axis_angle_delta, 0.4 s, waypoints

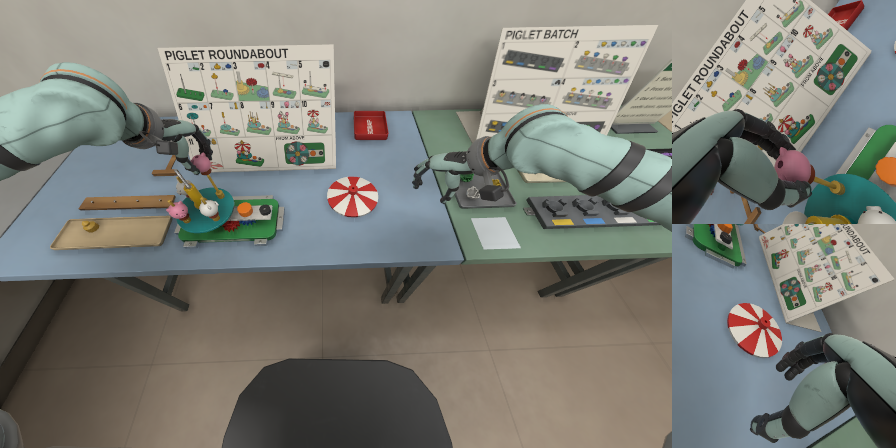R 513 -196 122, 0 0 -100, 70 71 0, 51, tips 13 8 105, 20 71 105, 5 71 106. L 541 288 172, 0 1 -100, -99 16 0, 28, tips 13 -18 104, 20 -58 105, 5 -58 105. Base. Head 1 46. Camera 171 1 516, 54 1 -84, 2 -100 0

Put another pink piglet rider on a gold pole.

right position: 0.0 -0.1 0.0; rotation: 0.93 -0.34 -0.15 0.3; gripper: 5.1; thumb: -0.1 0.0 0.0; index: 0.0 0.0 0.0; middle: 0.0 0.0 0.0
left position: 0.0 0.1 -1.3; rotation: 0.44 0.42 -0.79 1.1; gripper: 1.3; thumb: 0.1 -0.9 -0.2; index: 0.0 0.3 0.0; middle: 0.0 0.3 -0.1
